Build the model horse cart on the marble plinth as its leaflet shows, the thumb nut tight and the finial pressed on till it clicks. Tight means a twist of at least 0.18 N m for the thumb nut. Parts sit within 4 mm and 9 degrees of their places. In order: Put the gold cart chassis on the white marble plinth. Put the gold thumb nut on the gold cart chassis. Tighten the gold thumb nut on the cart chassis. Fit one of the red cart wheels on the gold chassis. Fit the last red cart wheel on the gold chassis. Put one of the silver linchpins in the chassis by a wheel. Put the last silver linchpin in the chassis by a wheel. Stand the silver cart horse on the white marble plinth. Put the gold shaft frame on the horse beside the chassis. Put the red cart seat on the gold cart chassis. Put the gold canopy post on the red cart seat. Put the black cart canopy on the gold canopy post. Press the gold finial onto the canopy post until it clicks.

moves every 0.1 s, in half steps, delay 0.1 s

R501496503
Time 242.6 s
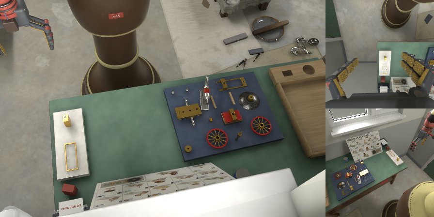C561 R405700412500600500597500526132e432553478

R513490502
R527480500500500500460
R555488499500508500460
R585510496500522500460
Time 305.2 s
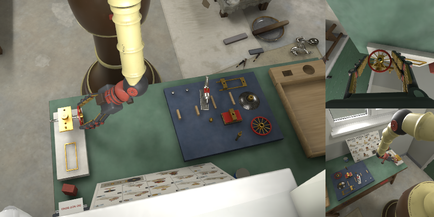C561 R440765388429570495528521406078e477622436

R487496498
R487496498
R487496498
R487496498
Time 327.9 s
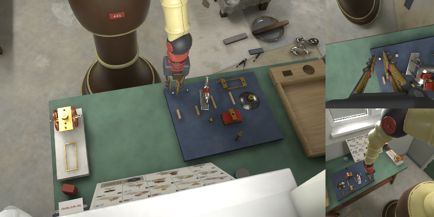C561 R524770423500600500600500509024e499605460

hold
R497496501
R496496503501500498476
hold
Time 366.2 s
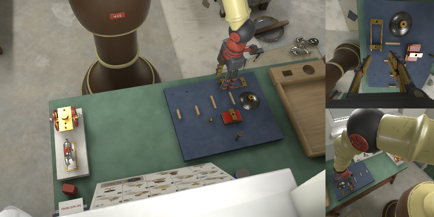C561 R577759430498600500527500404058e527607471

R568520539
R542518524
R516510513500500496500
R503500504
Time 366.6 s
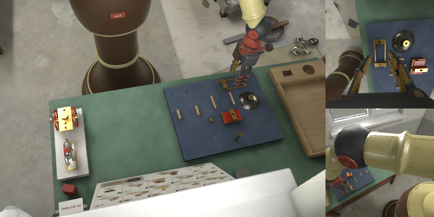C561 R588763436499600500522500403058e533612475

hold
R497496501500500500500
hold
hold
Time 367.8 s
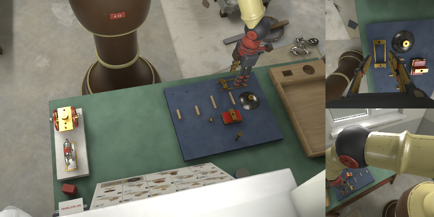C561 R588763435499600500522500403058e533612474

R499530502
R499540502
R500534500
R497520501
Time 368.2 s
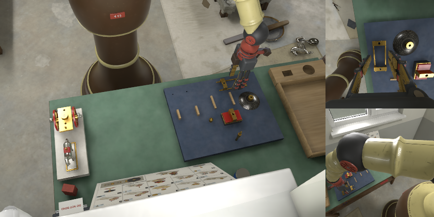C561 R588771435499600500522500403058e534619473

hold
hold
R496494503499500497474
hold
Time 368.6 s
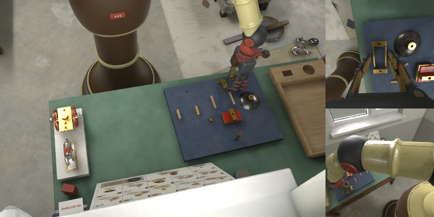C561 R588772435500600500522500403058e534619473

hold
hold
hold
hold
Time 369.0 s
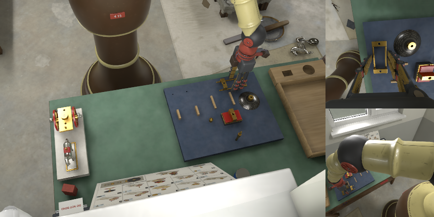C561 R588772435500600500522500403046e534619473

hold
hold
hold
hold
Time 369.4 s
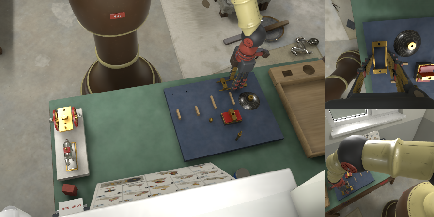C561 R588772435500600500522500403045e534619473

hold
hold
R485480495
R466464487500498500500
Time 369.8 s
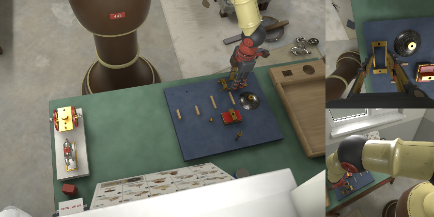C561 R587771435500600500522500403045e533618473

R437456474500494500500
R407464462502486501500e453470474
R392472452502470501500e443474466
R387478449499456502500
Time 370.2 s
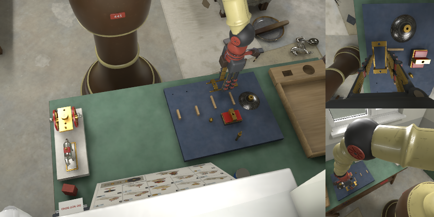C561 R570765427501600500534500406045e523609468

R389480450499456502500
R387484453499464502500
R388482452499468502500
R386482451499468502500
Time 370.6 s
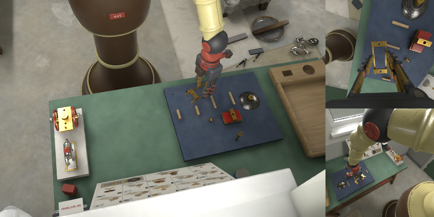C561 R549762418501600500556499417045e513604463

R387482449499468502500
R387482449499468502500
R388482452499468502500
R389482450499470502500
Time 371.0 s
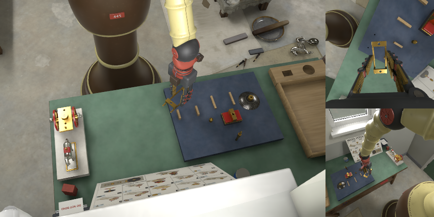C561 R523758406501600500576499435045e495599454

R389482450499470502500
R387482449499468502500
R387482449499468502500
R387482449499470502500
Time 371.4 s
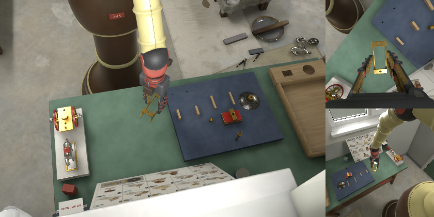C561 R499755395501600500589499455045e480597449

R387482449499470502500
R388482447499468502500
R387482449499468502500
R389484450499468502500
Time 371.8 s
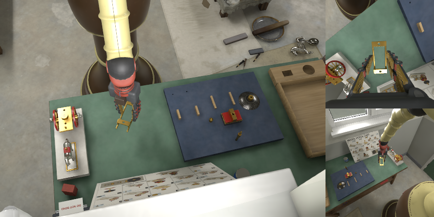C561 R478753385501600500596499473045e469597445

R387482449499470502500
R387482449499468502500
R390482448499460502500
R390484451499456502500
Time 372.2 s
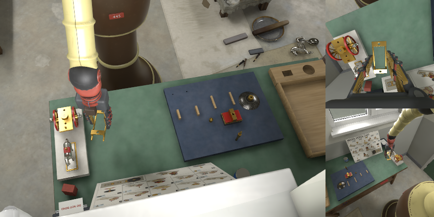C561 R452750373501600501600499502045e452599440

R392488452499462502500
R398494454497474501500
R423502465497486501500
R453508478
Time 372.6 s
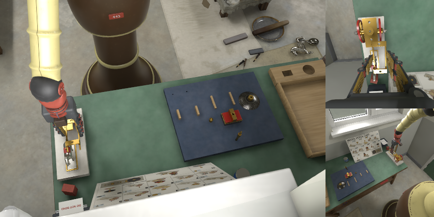C561 R431749364502600500597498522045e440604437

R479508492
hold
hold
hold
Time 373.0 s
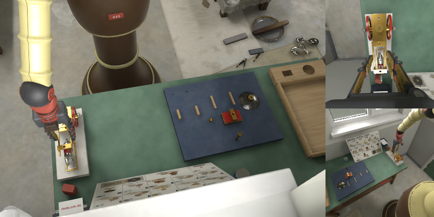C561 R428751362501600500597499522045e439606436

hold
hold
R504496502
R505496503
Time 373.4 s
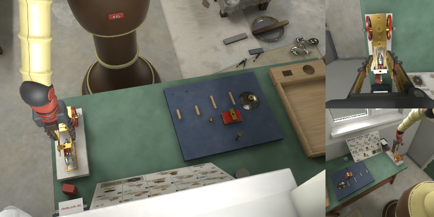C561 R428751362501600500597499522045e439606436

hold
hold
hold
R502496501
hold
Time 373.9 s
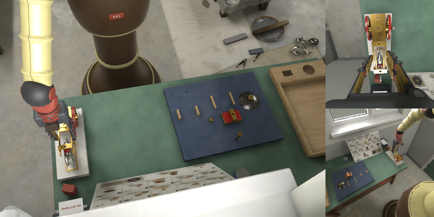C561 R428751362501600500597499522045e439606436

R504498502
R503502504
R503506504
R501506503
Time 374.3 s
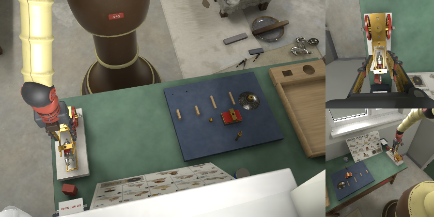C561 R429752362501600500597499522045e439607436

R501506503
R501506503
R503506504
R503504504499500502500
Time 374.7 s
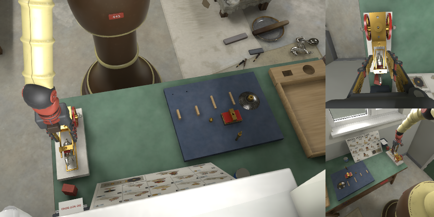C561 R429754362501600500597499522045e439609435

R501506503
R501506503
R501506503
R502504501
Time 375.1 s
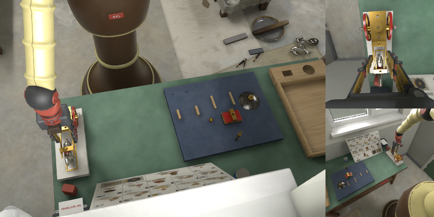C561 R429756362500600500597500522045e439610435

R503504504
R501496503
hold
hold
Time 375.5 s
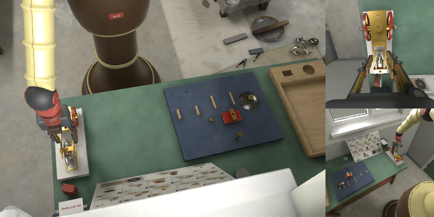C561 R428756362500600500597500522045e439610434

hold
hold
hold
R503496504500500500510
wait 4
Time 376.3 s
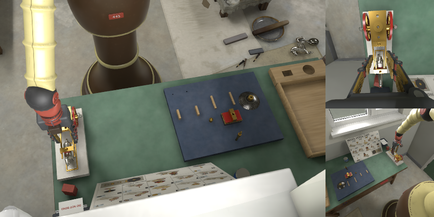C561 R429756362500600500598500522046e439610434

hold
R502496501
hold
hold
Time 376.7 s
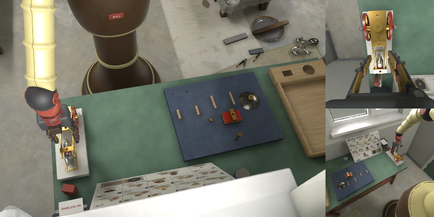C561 R429756362500600500597500522055e439610434

hold
hold
hold
R502496505
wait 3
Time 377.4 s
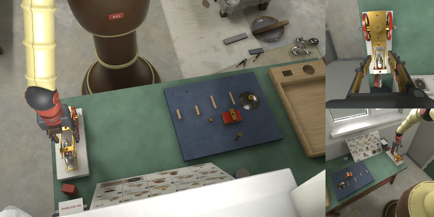C561 R429756362500600500597500522055e439610435

R507476504
R521458506500500500475
R556456513
R593472525
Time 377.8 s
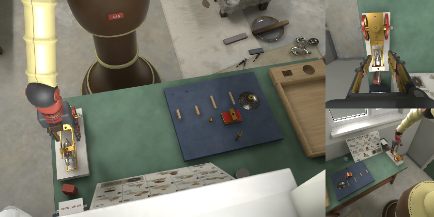C561 R434751363500600500597500522055e442605436

R613486529
R617494526
R617500526
R616502528
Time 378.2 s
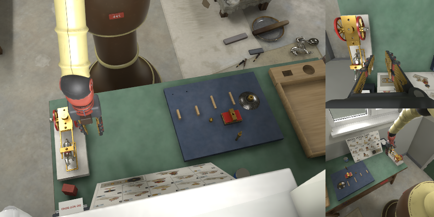C561 R458749369499600500597501522030e456601439

R616502528501498498500
R615500525
R617500526
R617500526
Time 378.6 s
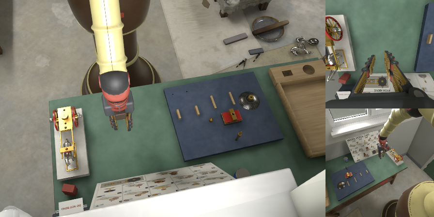C561 R480750373499600500597501523030e467600440

R614502527
R614502527
R614502527
R615502525
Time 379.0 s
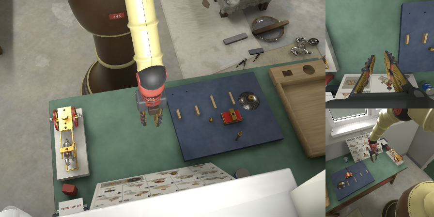C561 R508752379499600500597501523030e485602443

R612502526499498497500
R612500526
R613500524
R612502526
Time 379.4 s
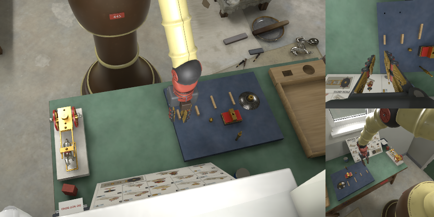C561 R530752384500600500597501524030e495604446

R612502526
R615502525
R614502527
R612502526
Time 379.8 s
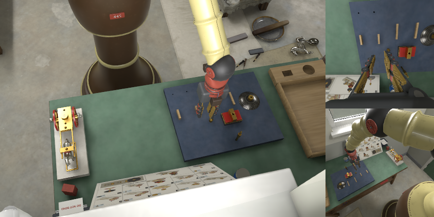C561 R558754389500600500597501524030e512611451

R609506524
R603510523
R576516519
R546516512
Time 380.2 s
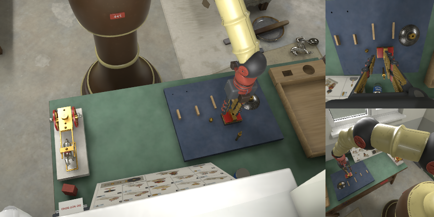C561 R579757394499600500597501524030e523620454

R517508506
hold
R497494501
R497496501500498500500
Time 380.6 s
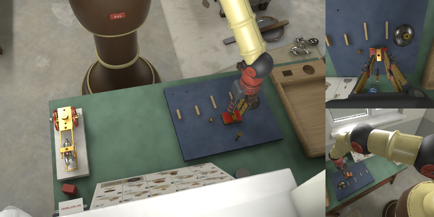C561 R582758394500600500597500524030e525622454

hold
hold
hold
hold
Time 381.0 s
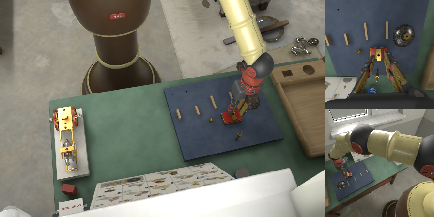C561 R582759394500600500597500525030e525623454

R495496502
R493496501
R493494501
hold
hold
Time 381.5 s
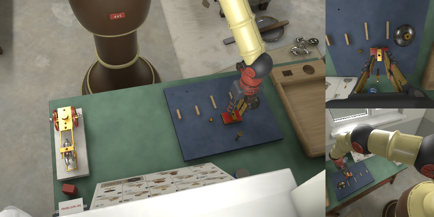C561 R581758394500600500597500525030e524622454

hold
R496512503
R496528503
R495538504
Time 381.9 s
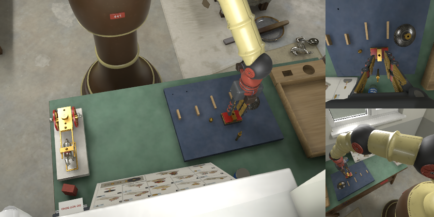C561 R581762394500600500597500525030e525625454

R497532501
R497516501
R496502503
hold
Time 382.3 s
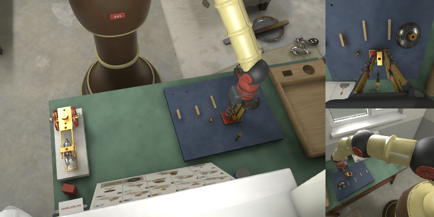C561 R581766394500600500597500525030e525628453

R496496503498500499476
R499496502
R499496502500500500500
hold
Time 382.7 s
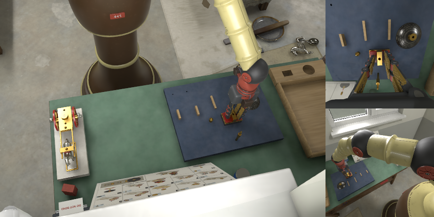C561 R581766394500600500597500525030e525628453

hold
hold
hold
hold
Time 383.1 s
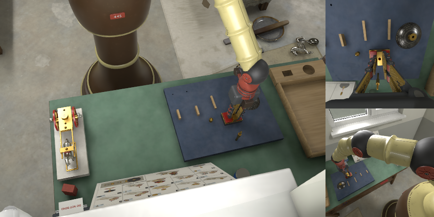C561 R581767394500600500597500525016e525628453

hold
hold
hold
hold
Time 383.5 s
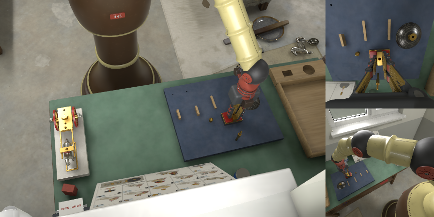C561 R581767394500600500597500525015e525628453

R496470503
R495442502
R487404500
R469386500
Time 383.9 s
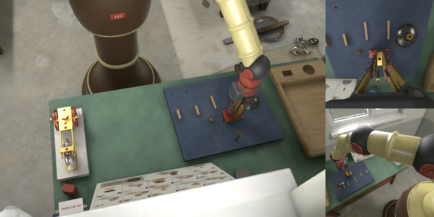C561 R581760394500600499597500525015e525624454

R445386499
R419402497502496501500
R397430495502474501500
R385456493502452501500
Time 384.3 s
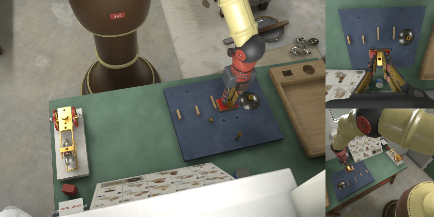C561 R565737393501600499595499532015e513599457

R376480493501448503500
R373490494501456503500
R370496494501462503500
R370496494499464502500
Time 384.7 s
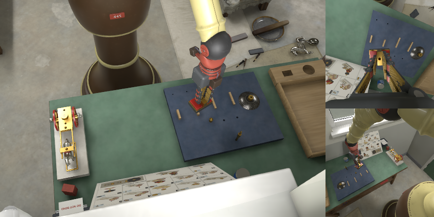C561 R539735392501600500579500562015e499590456

R370494494499464502500
R370494494500464500500
R371494493502464501500
R371496493501464503500
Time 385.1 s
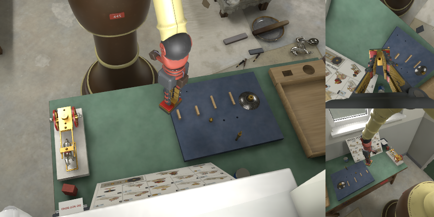C561 R512735390501600500560499580015e485585454

R373496494499464502500
R373496494499464502500
R372496495499464502500
R372496495499464502500
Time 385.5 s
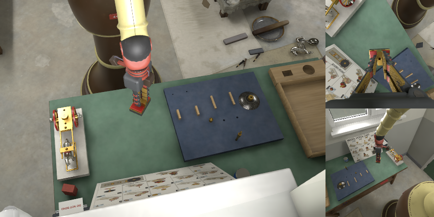C561 R486735389501600500537500593015e471582453

R371496493499464502500
R371496493501466503500
R371496493501466503500
R374496492499462502500
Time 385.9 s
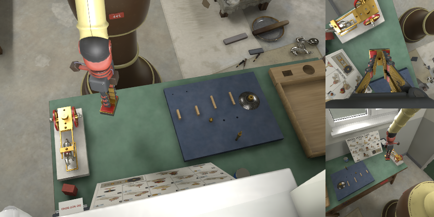C561 R459735387501600500512499599015e456582451

R376500493499450502500
R378504494499442502500
R382520494499460502500
R393532495499484502500
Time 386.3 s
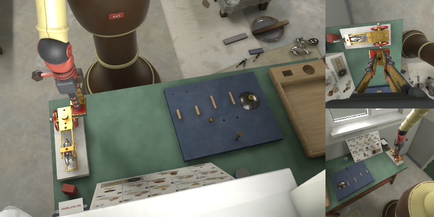C561 R433737386501600500478500597015e442585450

R428542497
R465540498
R491524500
R501506503
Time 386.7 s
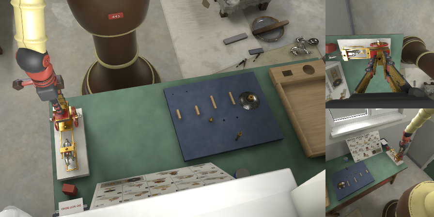C561 R423746385501600501476500597015e435591446

hold
hold
hold
hold
